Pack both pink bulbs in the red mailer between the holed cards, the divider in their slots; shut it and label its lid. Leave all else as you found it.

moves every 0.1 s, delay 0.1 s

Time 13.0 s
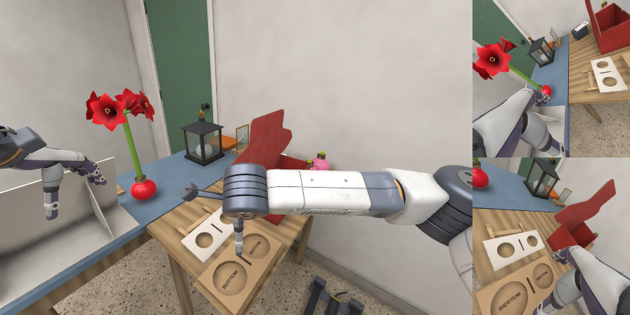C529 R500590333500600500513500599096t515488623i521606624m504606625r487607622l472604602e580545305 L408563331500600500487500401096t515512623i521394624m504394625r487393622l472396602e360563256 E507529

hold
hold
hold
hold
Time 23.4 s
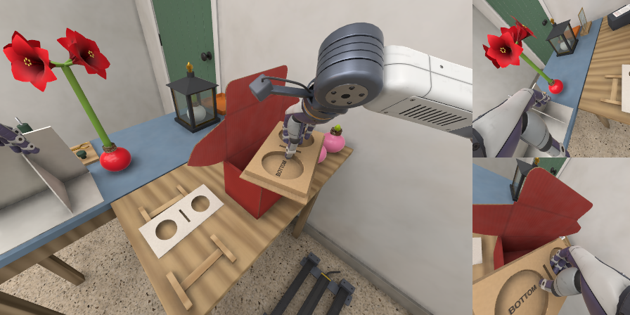C540 R532564335503600498506502600027t524534626i521582626m504570627r487581622l473583609e610536299 L391559314500600500505500400096t515512623i521394624m504394625r487393622l472396602e357558232 E496540

R498514525499512502500
R497519532500515502500
R497521535500516501500
R496522534501515500500
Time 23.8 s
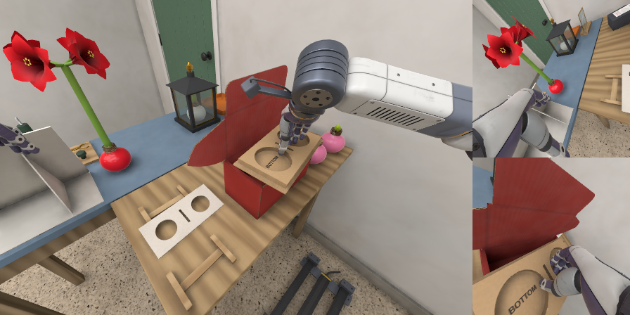C540 R531571346499600497523503597027t524534626i521582626m504570627r487581622l473583609e606538303 L391559314500600500505500400096t515512623i521394624m504394625r487393622l472396602e357558232 E496540

R496519530501513500500
R497514522501510500500
R498509514501506500500e492500505
R499504506501503500500
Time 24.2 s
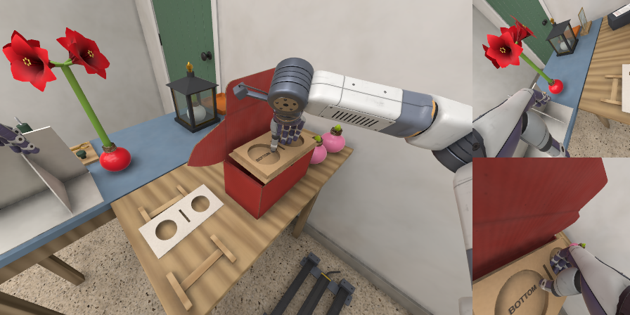C540 R530578357499600497539503592027t524534626i521582626m504570627r487581622l473583609e599542308 L391559314500600500505500400096t515512623i521394624m504394625r487393622l472396602e357558232 E496540

R500501502
hold
R500500500
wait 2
R498500503499498498500
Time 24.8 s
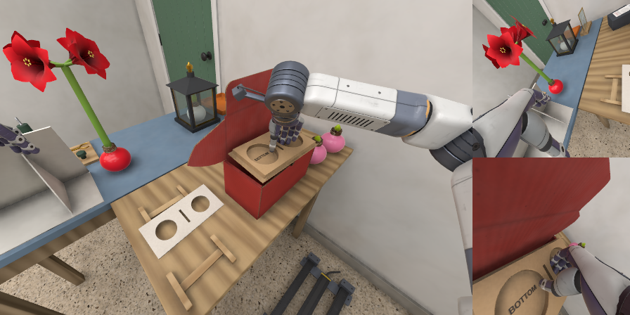C540 R529579358499600498541502591027t524534626i521582626m504570627r487581622l473583609e598541309 L391559314500600500505500400096t515512623i521394624m504394625r487393622l472396602e357558232 E496540

R497502506498497496500
R496504507498497495500
R497505506499497496500
R498503503499498497500
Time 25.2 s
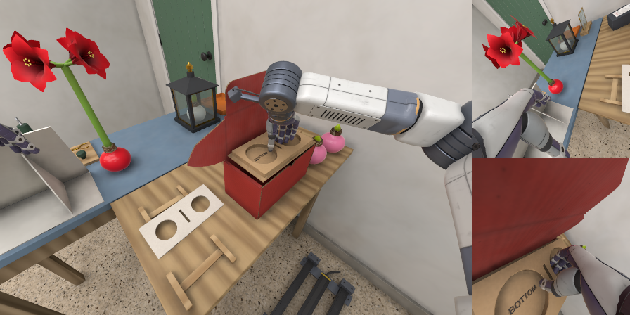C540 R528580360504600496538502593027t524534626i521582626m504570627r487581622l473583609e596541310 L391559314500600500505500400096t515512623i521394624m504394625r487393622l472396602e357558232 E496540

hold
R500500500
hold
hold
R500502500
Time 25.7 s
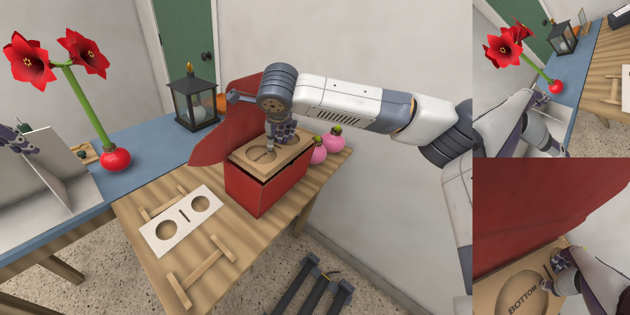C540 R528580361506600495537502593027t524534626i521582626m504570627r487581622l473583609e594541311 L391559314500600500505500400096t515512623i521394624m504394625r487393622l472396602e357558232 E496540

R500504499
R500505499
R500505500
R500506500
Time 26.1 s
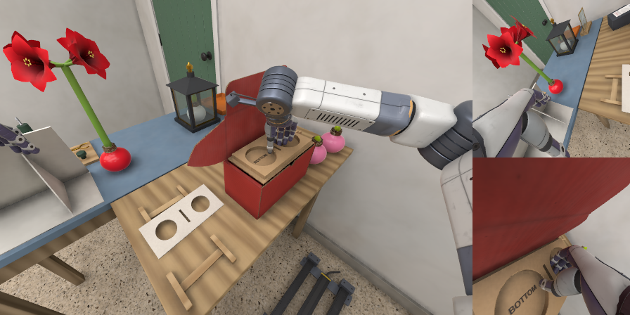C540 R528582360506600495537502593027t524534626i521582626m504570627r487581622l473583609e594542311 L391559314500600500505500400096t515512623i521394624m504394625r487393622l472396602e357558232 E496540

R500505500
hold
hold
hold
R500507500
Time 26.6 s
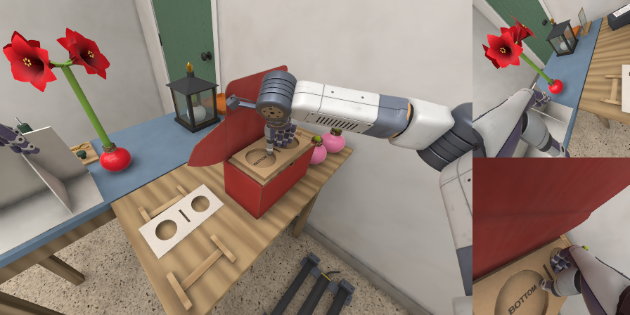C540 R528584361506600495537502593027t524534626i521582626m504570627r487581622l473583609e595543311 L391559314500600500505500400096t515512623i521394624m504394625r487393622l472396602e357558232 E496540

R500516500
R500528500
R500536501
R500543500e501517501
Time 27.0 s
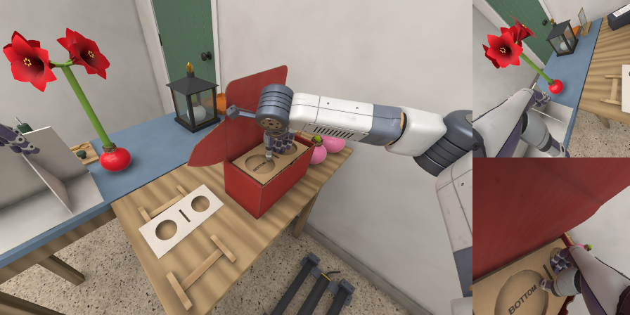C540 R528592361506600495537502593027t524534626i521582626m504570627r487581622l473583609e595546311 L391559314500600500505500400096t515512623i521394624m504394625r487393622l472396602e357558232 E496540

R500544500
R500541500
R500536500
R500527500
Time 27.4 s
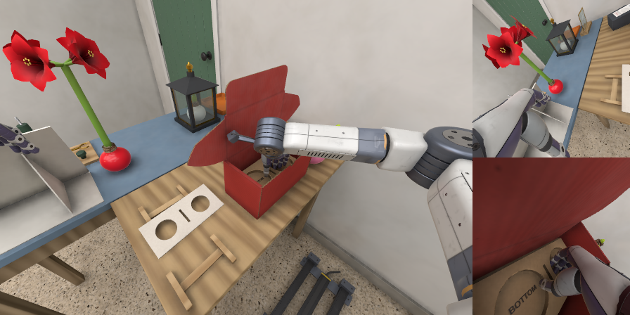C540 R528609361506600495537502593027t524534626i521582626m504570627r487581622l473583609e595554312 L391558314500600500505500400096t515512623i521394624m504394625r487393622l472396602e357558232 E496540

R500518499
R500512500
R500510500
hold
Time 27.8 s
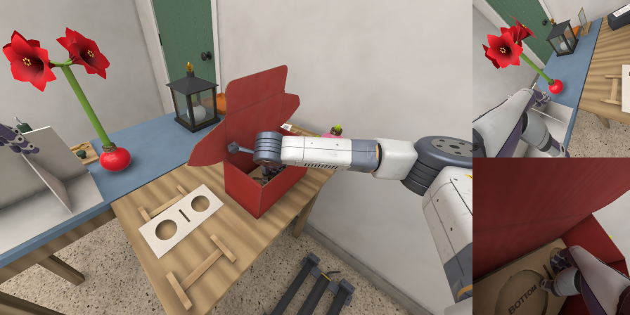C540 R528617361506600495537502593027t524534626i521582626m504570627r487581622l473583609e595558312 L391558314500600500505500400096t515512623i521394624m504394625r487393622l472396602e357558232 E496540

hold
R500500500
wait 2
Rt502494500i500502500m500499500
Rt504494500i500504500m500499500
Rt506495499m500499500
